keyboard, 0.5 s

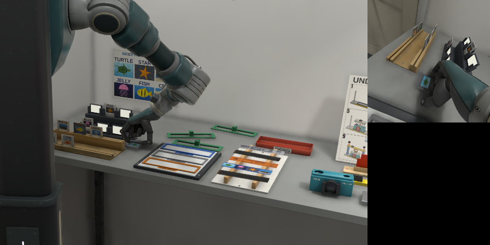R -139 645 1695, -9 96 -27, -93 2 38, 27, tips 16 19 107, 16 76 107, 6 45 65, -10 42 58, -22 41 52. Base. Camera 651, 1 31 95, 100 -4 0

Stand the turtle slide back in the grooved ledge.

> r21 i2 l1 x15 index 1 -1 0 middle 0 0 -1 ring -1 2 -2
